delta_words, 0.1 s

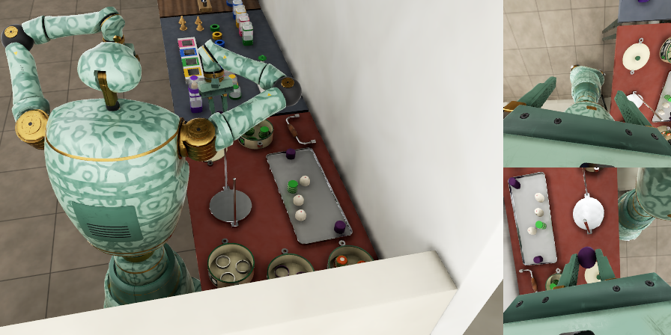R -95 1047 1297, 12 94 -32, -94 0 -35, 31. L -438 968 1398, 0 100 0, 100 0 -7, 110. Base. Camera 2134, 1 71 70, 100 -2 0

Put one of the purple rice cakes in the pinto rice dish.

R right 0 close 1 L right 0 B500502475
